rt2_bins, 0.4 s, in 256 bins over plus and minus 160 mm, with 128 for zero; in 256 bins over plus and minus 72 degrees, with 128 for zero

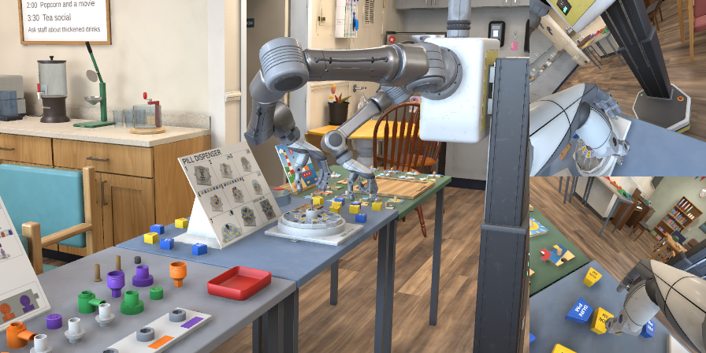R 422 -319 58, 0 0 -100, -98 -18 0, 36, tips 13 15 134, 16 87 135, 7 47 81, -11 44 71. L 406 200 201, 0 0 -100, 66 75 0, 53, tips 13 -16 134, 25 -86 136, 7 -86 136, -11 -86 131. Base. Camera -314 1921 600, 44 -88 -20, -89 -45 0

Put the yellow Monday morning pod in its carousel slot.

0 136 129 129 128 127 128 166 128 128 128 128 128 128 128 128 128 128 128 128 128 128 128 128 128 128 123 128 128 128 128 128 128 128 128 128 128 128 128 128 128 128
